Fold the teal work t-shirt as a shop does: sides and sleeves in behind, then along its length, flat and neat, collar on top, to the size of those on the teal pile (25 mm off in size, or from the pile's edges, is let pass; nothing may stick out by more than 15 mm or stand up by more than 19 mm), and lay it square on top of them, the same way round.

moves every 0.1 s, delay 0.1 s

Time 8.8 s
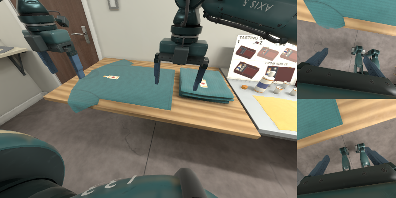C539 R520546324499600500596501470110e582510284 L430544335500600500595500470110e383503277 E518540

hold
R500498500 L500498500
R500493500e500492500 L500493500e500492500
R500485500e500484500 L500485500e500485500
R500478500e500479500 L500478500e500479500
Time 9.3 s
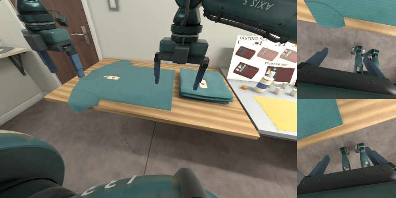C539 R520546324499600501596501470110e582510284 L430543335500600500595500470110e383502277 E518540

R500474500e499477500 L500474500e501476500
R500474500e499476500 L500474500e501476500
R500476500e499477500 L500476500e501477500
R500479500e500479500 L500479500e500479500
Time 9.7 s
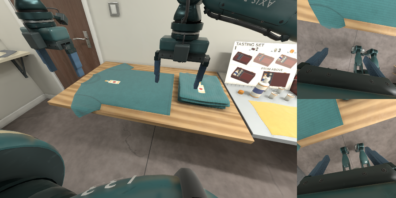C539 R520545324499600500596501470110e582509284 L430542335500600500595500470110e384502277 E518540

R500480500e500479500 L500480500e500479500
R500480500e500479500 L500480500e500479500
R500479500e500479500 L500480500e500479500
R500479500e500479500 L500479500e500479500
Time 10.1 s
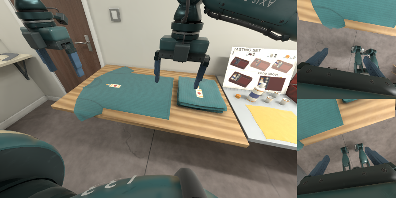C539 R520545324499600500596501470110e582510284 L430542335500600500595500470110e384503277 E518540

R500480500e500480500 L500479500e500480500
R500484500e501482501 L500483500e499482500
R500490500e502487501 L500491500e498487501
R500497500
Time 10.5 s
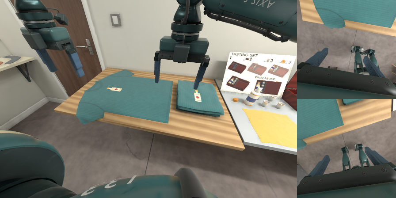C539 R520546324499600501596501470110e582510284 L430543335500600500595500470110e383503277 E518540

hold
hold
hold
hold
B500501500
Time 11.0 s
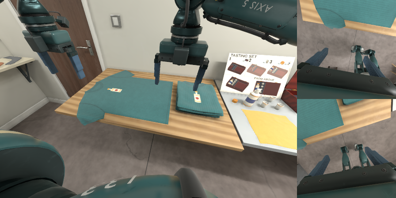C539 R520547324499600501596501470110e582510284 L430544335500600500595500470110e383503277 E518540

B500504500
B501507501
B502511502
B502516502
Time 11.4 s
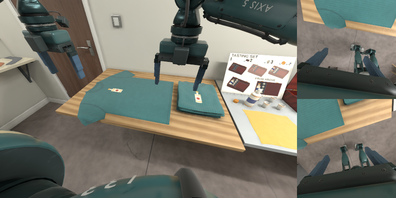C539 R520547324499600501596501470110e583510284 L430544335500600500595500470110e383503277 E518540

B503520502
B503523503
B504526503
B504528503
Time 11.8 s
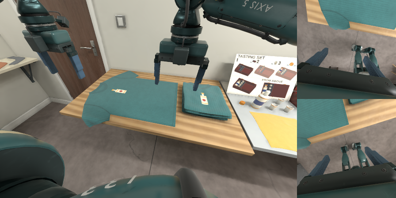C539 R520547324499600501596501470110e582510284 L430544335500600500595500470110e383503277 E518540

B504531504
B504534505
B505536505
B505537504
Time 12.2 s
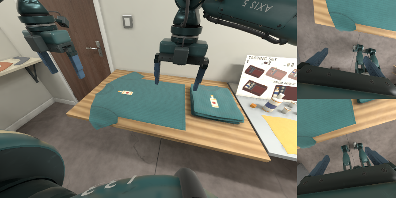C539 R520547324499600501596501470110e584510283 L430544335500600500595500470110e385503276 E518540

B505538504
B505539505
B506539505
B506539505
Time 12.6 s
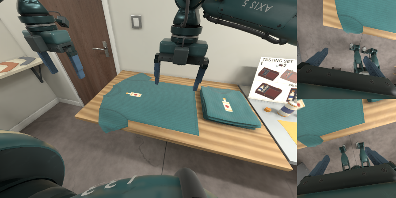C539 R520547324499600501596501470110e582510284 L430544335500600500595500470110e383503277 E518540

B505538505
B505537505
B505536504
B505535504
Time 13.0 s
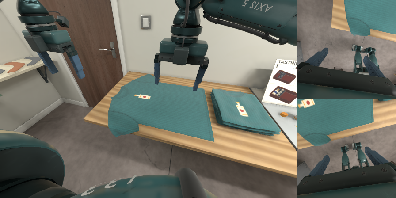C539 R520547324499600501596501470110e582510284 L430544335500600500595500470110e383503277 E518540

B504532504
B504530504
B503527503
B503524503
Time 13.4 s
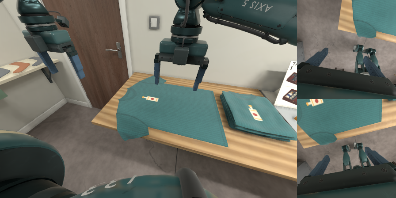C539 R520547324499600501596501470110e584510283 L430544335500600500595500470110e384503276 E518540

B503520503
B503516502
B502513501
B501509501
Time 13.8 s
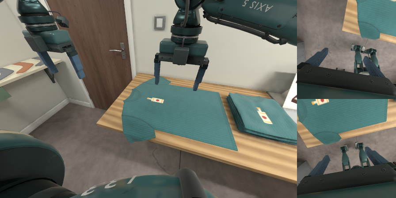C539 R520547324499600500596501470110e583510283 L430544335500600500595500470110e384503277 E518540

B500505501
hold
hold
hold
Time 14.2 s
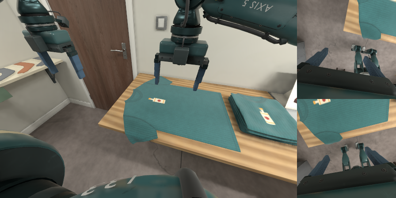C539 R520547324499600501596501470110e582510284 L430544335500600500595500470110e383503277 E518540

hold
hold
E493500
E472500
E447500
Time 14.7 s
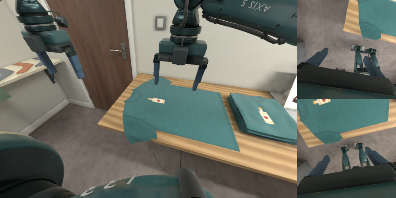C539 R517547324499600500596501474110e580510286 L426544332500600500596500473110e382503273 E516540

E431499
E439499
hold
hold
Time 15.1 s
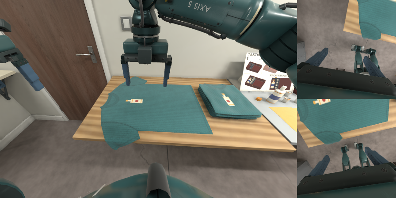C539 R495547326499600500600501497110e565510304 L404544312500600500600500496110e375503244 E502540

hold
hold
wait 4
L497501500500498499500
L493502501501495498500
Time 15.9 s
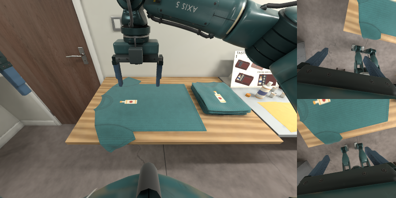C539 R491547326499600500600501500110e562510306 L401544309500600500600500500110e374503240 E500540

L488505502502491497500
L484507502502487496500e494512493
L480510503502483494500e492516492
L476514504502481493500e491521492
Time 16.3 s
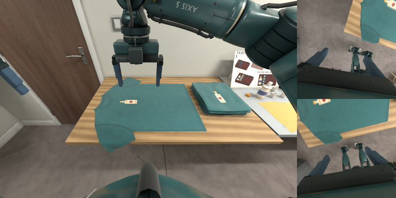C539 R491547326499600500600501500110e562510306 L397546309504600502599496513110e372507238 E500540

L474520504501478492500e490526494
L474525505500476491500e490530495
L476530507499475490500
L480536510498474489500e491540502
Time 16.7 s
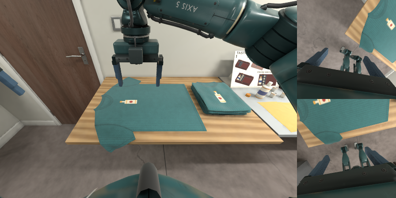C539 R491547326499600500600501500110e562510306 L386554311515599507589484543110e368518235 E500540

L485542513496474489500e493541506
L492546516494475489500e495540512
L500549519492477489500e498542518
L508550524491479491500e501539524
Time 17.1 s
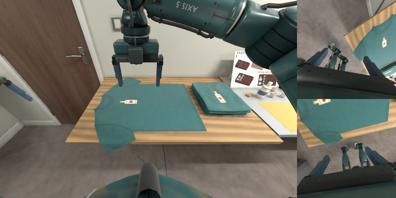C539 R491547326499600500600501500110e562510306 L379571316528596510562474574110e365535237 E500540

L516549528490480493500e505534529
L524545532490482495500e509532535
L531542532489485497500e513528540
L534537533489487500500e516520541
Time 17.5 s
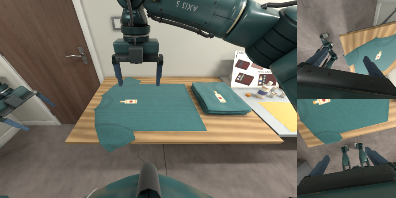C539 R491546326499600500600501500110e562510306 L385592328536593506535481592110e367550250 E500540

L536531534491489503500e518514542
L536524533492490506500e519506541
L535517531493491509500e521501540
L531511530496492510500e521495538
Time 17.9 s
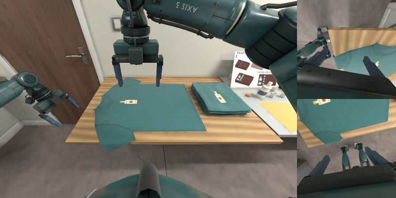C539 R491547326499600500600501500110e562510306 L401606342533594498519496598110e375557268 E500540

L528507529498493511500e521492533
L523502526499493512500e521490531
L520498524500494512500e521489528
L515496521501495511500e518487522
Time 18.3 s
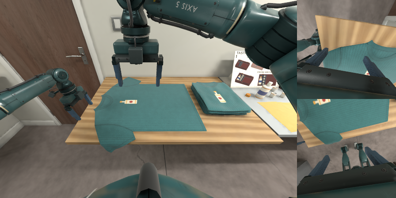C539 R491547326499600500600501500110e562510306 L413609354518598496508503600110e384554284 E500540

L512495518502496509500e516488519
L508495515502497508500e513491513
L506495511502497506500e510491511
L504496507502498504500
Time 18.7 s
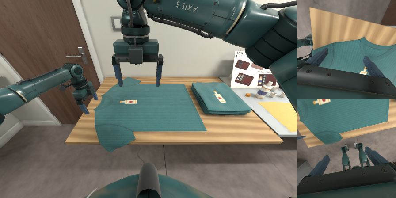C539 R491547326499600500600501501110e562510306 L418607363503600499501501600110e392549293 E500540

L501498503501499502500
hold
L500500500
hold
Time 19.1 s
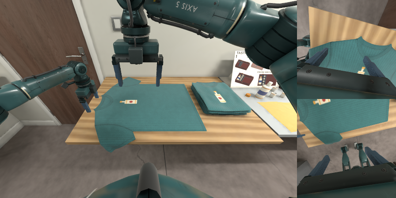C539 R491547326499600500600501500110e562510306 L419606364500600500499500600110e393548294 E500540

hold
R508502503500503500500
R518504508500506500494 L500501500500500500496
R531508513500511500500
R539511516500514500496 L500501500500500500497
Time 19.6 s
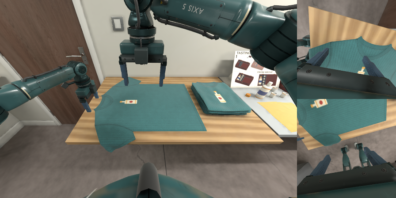C539 R496548328499600500600501494104e565511306 L419606364500600500499500600106e393548294 E500540

R542513518500516500500 L500501500
R541515518500516500497 L500501500500500500497
R540517517499516499500 L500502500
R538517516500516499496 L500502500500500501497
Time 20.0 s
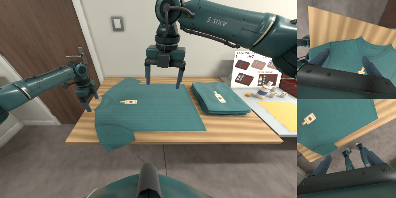C539 R516555336499600500595501468097e582516304 L419607364500600500499500600099e393548294 E500540

R537518516500516500500 L500503500
R536520515500515500496 L501503500500500500497
R535521515500515500500e521508492 L501503500
R533522515500516499496 L500503501
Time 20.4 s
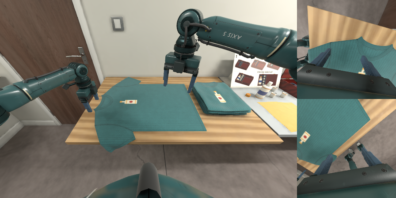C539 R529562342499600500587501450089e590520302 L419608364500600500499500600093e393548294 E500540

R533522514500516499500 L500504500
R531523514500516500496 L500504500500500500495
R530524513500516500500 L500504500
R529525513500515500496 L500504500500500500497
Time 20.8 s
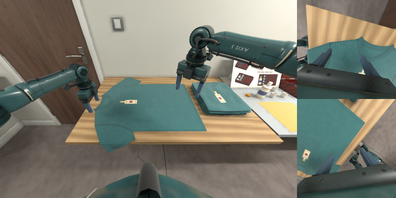C539 R543572349500600500572500431081e598525298 L419610364500600500499500600088e393549294 E500540

R527526512500515500500 L500505500
R526527512500516499496 L500505500500500500497
R525527512500516499500 L500505500
R523527511501516500496 L500505500500500500496
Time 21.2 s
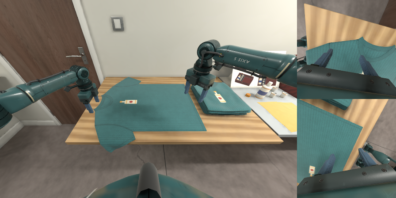C539 R555583354500600499554499416073e602530296 L419612364500600500499500600083e393550294 E500540

R523528510501516500500 L500506500
R522529510500515500495 L500506500500500500492
R520530510500514500500 L500507500
R519532510500513499494 L499508500500500500491
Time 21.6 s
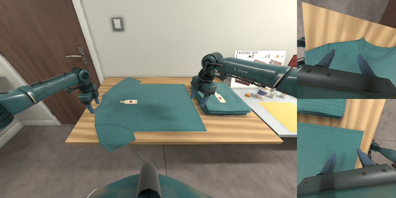C539 R565597359500600500531500405064e605537295 L419615364500600500499500600071e394551294 E500540

R517535509500513499500 L499510500
R516537508501513500494 L500511500500500500492
R515539508501513500500 L500513500
R514539507500513500500e495515502 L500512500500500500496
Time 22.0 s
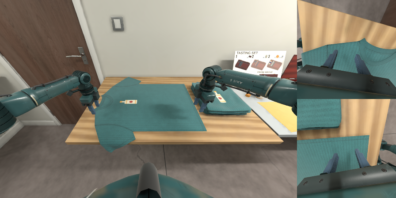C539 R572610362500600500514500401052e604542296 L419619364500600500499500600054e394553294 E500540

R509532505500510500500e494511503 L500510501
R506521504501507500500 L500508501
R503511502
R501504500500501500497
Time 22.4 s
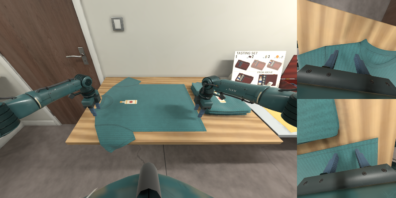C539 R576623365500600500501500400052e602548297 L419623364500600500499500600050e395555294 E500540

R500500500
hold
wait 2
R500501500 L500501500
R500503500 L501503500
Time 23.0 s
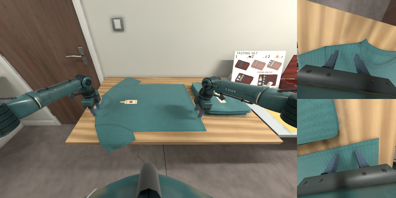C539 R576623365500600500501500400049e602548297 L419623364500600500499500600050e395555294 E500540

R500506500 L501506500
R500507500 L501508500
R500508500 L500509500
R500508500 L500508500
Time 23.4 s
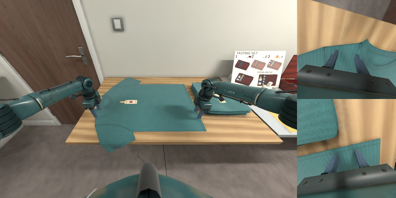C539 R576626365500600500501500400049e601549297 L420626364500600500499500600050e396556294 E500540

R500508500 L501508500
R500508500 L501508500
R500508500 L501508500
R500508500 L501508500
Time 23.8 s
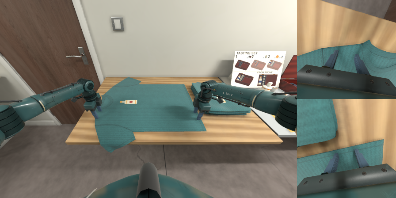C539 R576629365500600500500500400049e600551297 L420629364500600500499500600050e396558294 E500540

R500507500 L501506500
R500508499 L500505501
hold
R500508499
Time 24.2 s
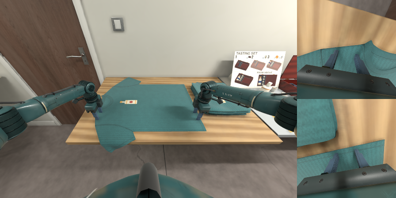C539 R576630365500600501500501400049e600552298 L420632364500600500499500600050e397559295 E500540

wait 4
L501501501
hold
hold
hold
R500510499 L500502502
R500511499 L500504502
hold
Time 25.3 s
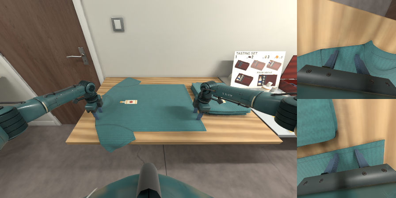C539 R576630365500600501500501400049e600552298 L420632365500600500499500600050e398559296 E500540

hold
R500507499
R500504499
hold
R500504500 L500503500
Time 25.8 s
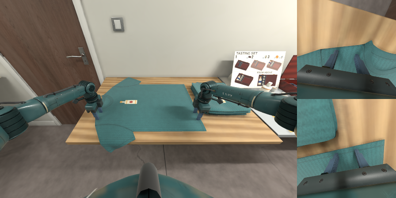C539 R576629365500600500500500400049e600552298 L420632365500600500499500600050e398559295 E500540

hold
hold
R500504499500500500496 L500503500500500500495
hold
hold
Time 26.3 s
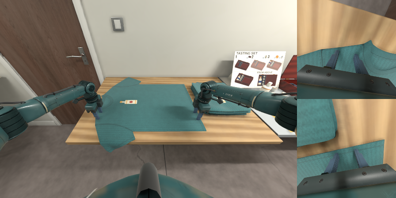C539 R576629365500600501500501400045e601552298 L420632365500600501499499600045e397559295 E500540

hold
R500504500499500500495 L500503500499500501495
hold
R500504499499500500497
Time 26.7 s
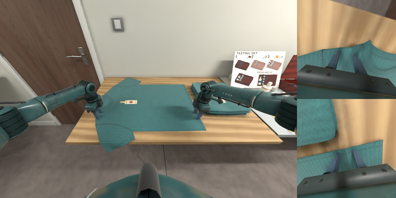C539 R576629365500600500500500400041e600552298 L420632365500600500499500600040e398559295 E500540

R501504499499500500490
hold
R500504499500500499509
hold
